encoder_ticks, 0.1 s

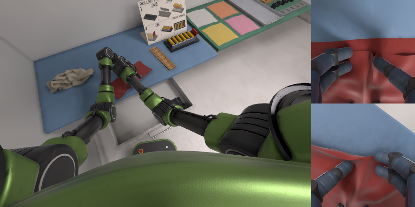R joints -35 33 69 -36 -86 -114, 611 79 818, -1 2 -100, -84 55 2, 30, tips 0 -24 145, 12 24 146, -12 24 146. L joints -2 33 70 31 -80 125, 692 146 818, -2 2 -100, 53 -85 -3, 29, tips 0 23 145, 12 -23 146, -12 -23 146. Torso joints 561. Base. Head -9 66. Camera 92 -8 1544, 40 -6 -91, -15 -99 0
1647,2425,2830,1642,1070,751,30,0,-24,145,12,24,146,-12,24,146,2025,2419,2843,2406,1137,3468,29,0,23,145,12,-23,146,-12,-23,146,561,0,0,2048,1951,2797

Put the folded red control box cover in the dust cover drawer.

1648,2426,2825,1644,1072,752,29,0,-22,145,12,21,146,-12,21,146,2024,2420,2838,2405,1138,3467,29,0,22,145,12,-22,146,-12,-21,146,561,0,0,2048,1951,2797
